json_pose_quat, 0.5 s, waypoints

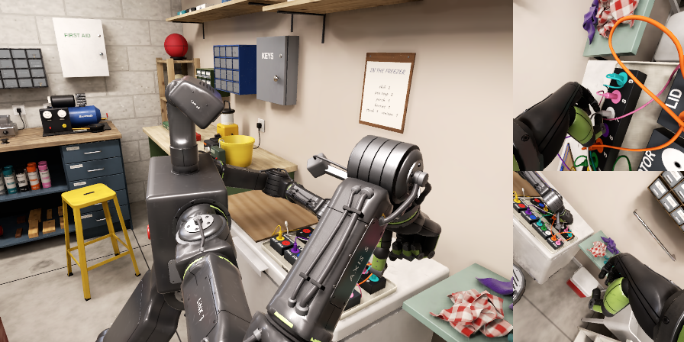R 298 -402 368, 0 0 -100, 87 49 0, 12, tips 18 28 107, 17 66 108, 6 44 74, -10 40 66, -21 39 60. L 523 15 68, 10 37 -92, -97 25 0, 0, tips 17 -36 104, 19 -54 105, 7 -44 67, -10 -41 60, -22 -41 54. Base. Camera -14 -766 686, 25 91 -34, 97 -26 0
{"right": {"position": [0.298, -0.402, 0.368], "rotation": [0.001, -0.503, -0.864, -0.002], "gripper": 0.012, "thumb": [0.018, 0.028, 0.107], "index": [0.017, 0.066, 0.108], "middle": [0.006, 0.044, 0.074], "ring": [-0.010, 0.040, 0.066], "little": [-0.021, 0.039, 0.060]}, "left": {"position": [0.523, 0.015, 0.068], "rotation": [0.157, -0.601, 0.775, 0.119], "gripper": 0.000, "thumb": [0.017, -0.036, 0.104], "index": [0.019, -0.054, 0.105], "middle": [0.007, -0.044, 0.067], "ring": [-0.010, -0.041, 0.060], "little": [-0.022, -0.041, 0.054]}, "base": [0.000, 0.000, 0.000]}

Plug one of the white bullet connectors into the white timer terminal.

{"right": {"position": [0.302, -0.402, 0.366], "rotation": [0.002, -0.503, -0.864, -0.001], "thumb": [0.017, 0.028, 0.107], "index": [0.018, 0.066, 0.108], "ring": [-0.010, 0.040, 0.065]}, "left": {"position": [0.521, 0.017, 0.074], "rotation": [0.155, -0.597, 0.776, 0.134], "thumb": [0.018, -0.034, 0.106], "index": [0.019, -0.058, 0.107], "middle": [0.007, -0.044, 0.070], "ring": [-0.010, -0.041, 0.063], "little": [-0.021, -0.040, 0.057]}}
